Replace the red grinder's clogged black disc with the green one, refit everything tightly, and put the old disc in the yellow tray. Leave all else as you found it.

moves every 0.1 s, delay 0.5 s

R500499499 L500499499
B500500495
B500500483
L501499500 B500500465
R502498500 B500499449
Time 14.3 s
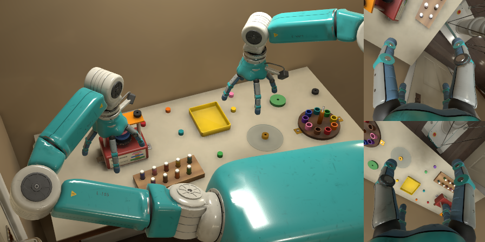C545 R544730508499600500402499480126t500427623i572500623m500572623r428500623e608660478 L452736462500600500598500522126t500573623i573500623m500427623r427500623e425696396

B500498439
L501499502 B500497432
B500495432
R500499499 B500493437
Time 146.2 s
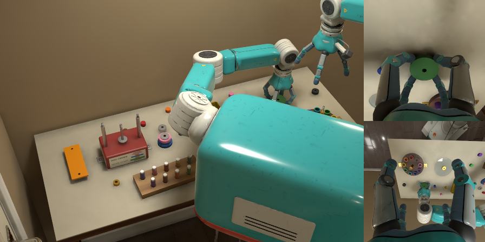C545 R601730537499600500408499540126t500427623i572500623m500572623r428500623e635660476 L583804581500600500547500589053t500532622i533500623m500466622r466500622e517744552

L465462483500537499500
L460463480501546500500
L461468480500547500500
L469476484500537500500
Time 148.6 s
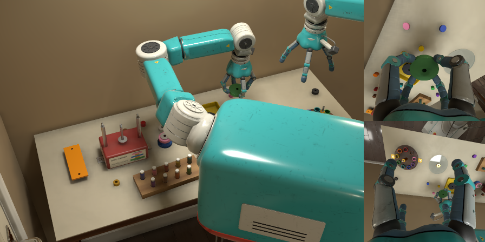C545 R586730542499600500403499524126t500427623i572500623m500572623r428500623e630660487 L537778565500600500595500532053t500532622i533500623m500466622r466500622e470729540

R501499499 B499518563
B498521561
B498523552
B497525547
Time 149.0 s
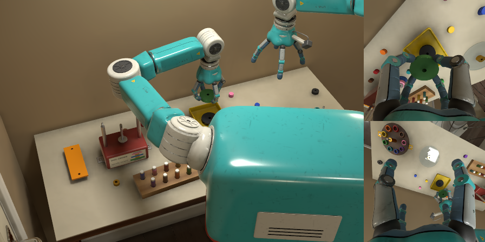C545 R563730545500600500400500501126t500427623i572500623m500572623r428500623e620660502 L511778557500600500585500553053t500532622i533500623m500466622r466500622e452729516

B497527535
B497529523
B496530513
R501498499
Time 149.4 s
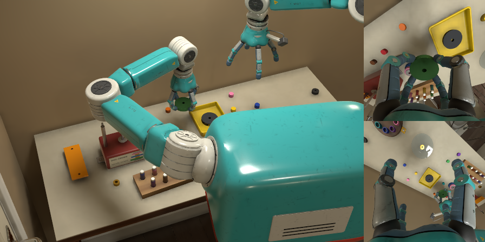C545 R546730544499600500402499482126t500427623i572500623m500572623r428500623e609660513 L493778546500600500574500568053t500532622i533500623m500466622r466500622e442729495

hold
R501498498 L501498499i488501497r512501497
hold
Li488501497r512501497
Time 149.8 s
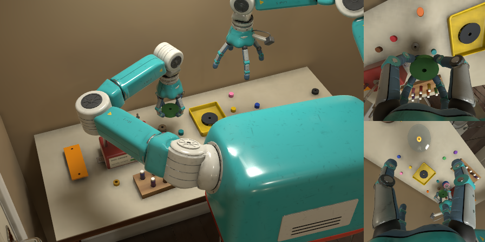C545 R539730544500600500403500475126t500427623i572500623m500572623r428500623e604660517 L486778542500600500568500573053t500532622i533500623m500466622r466500622e439729487

Li488501497r512501497
Li488501497r512501497
Li488501497r512501497
Li488501497r512501497
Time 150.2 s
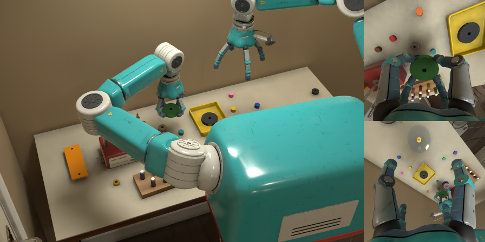C545 R540730543499600500403499475126t500427623i572500623m500572623r428500623e605660516 L486778541500600500569500573053t500532622i533500623m500466622r466500622e439729487

Li488501497r512501497 B500500500
L500496499i488501497r512501497
L500493500500499500500i488501496r512501497
R500498497 L498486496501497500500i488501496r512501497
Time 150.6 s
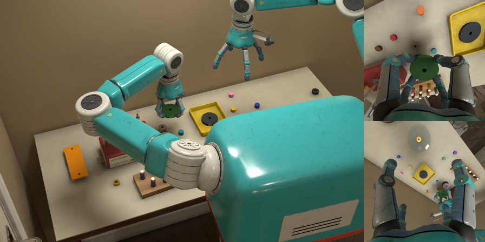C545 R539730543499600500403499474126t500427623i572500623m500572623r428500623e605659516 L486778540500600500568500573053t500532622i533500623m500466622r466500622e439729486

L495479494501496500500i488501497r512501497
R501499500 L487471492500494500500i488501497r512501497
L476465487500493500500i488501497r512501497
L466464479500491500500i488502497r512502497
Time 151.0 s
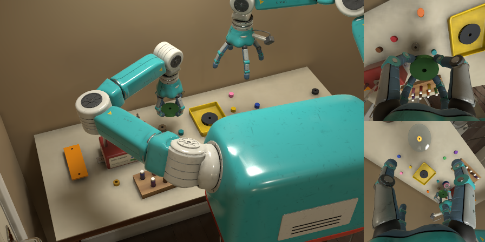C545 R539730544500600500403499474126t500427623i572500623m500572623r428500623e604660517 L486777542500600499568500574053t500532622i533500622m500466622r466500622e439729486

R500498497 L458468473500490500500i488502497r512502497
R500498498 L452478471499490500500i488502497r512502497
L450489471499490500500i488502497r512502497
L454502473500492501500i488502497r512502497
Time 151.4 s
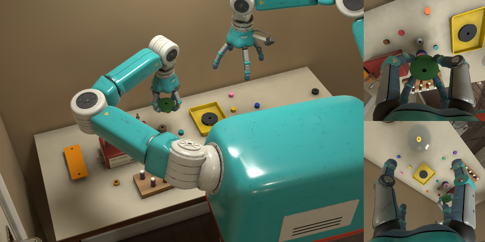C545 R539730544499600500403499474126t500427623i572500623m500572623r428500623e605660517 L480766537500600500561500579053t500532622i533500622m500466622r466500622e435723481

L463515477500494501500i488502497r512502497
L476520485500495500500i488502497r512502497
L488519493500497500500i488502497r512502497
L496515497i488502497r512502497
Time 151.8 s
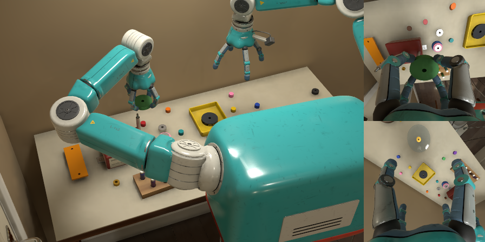C545 R539730543499600500403499474126t500427623i572500623m500572623r428500623e605660516 L460756525500600500548500588053t500532622i533500622m500466622r466500622e426716463

L500510499500499500500i488502497r512502497
L500506499i488502497m500511498r512502497
L500503500i488502497r512502497
Li488502496r512502497
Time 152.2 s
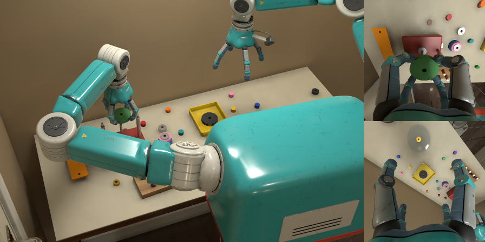C545 R539730543499600500403499474126t500427623i572500623m500572623r428500623e605660516 L448764518500600500542500591053t500532622i533500622m500466622r466500622e422716451

Li488502496r512502497
Li488502496m500511497r512502497
Li488502497r512502497
Li488502497r512502497
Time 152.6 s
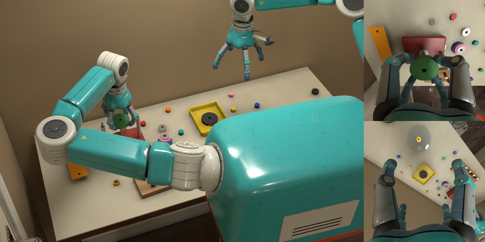C545 R539730543499600500403499474126t500427623i572500623m500572623r428500623e605660516 L448768518500600500541500591053t500532622i533500622m500466623r466500623e422717451

Li488502497r512502497
Li488502496r512502497
L501500498i488502496r512502497
L500501498i488502496r512502497
L499502498i488502497r512502497
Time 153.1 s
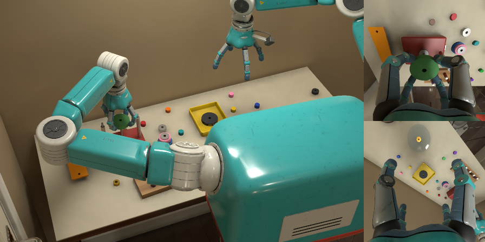C545 R539730543499600500403499474126t500427623i572500623m500572623r428500623e605660516 L448768518500600500541500591053t500532622i533500622m500466623r466500623e422718451

L500503498i488502497r512502497
L501504499i488502497r512502497
Li488502497r512502497
Li488502497r512502497
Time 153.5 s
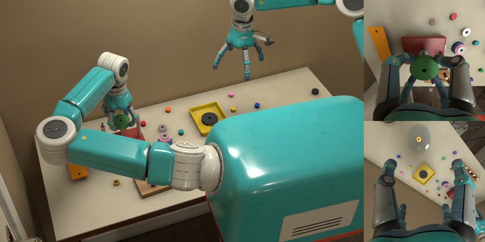C545 R539730543499600500403499474126t500427623i572500623m500572623r428500623e605660516 L448768518500600500541500591053t500532622i532500622m500466623r466500623e422718450

L500498499i488502497r512502497
Li488502496r512502497
L500499499i488502496r512502497
L500505499i488502496r512502497
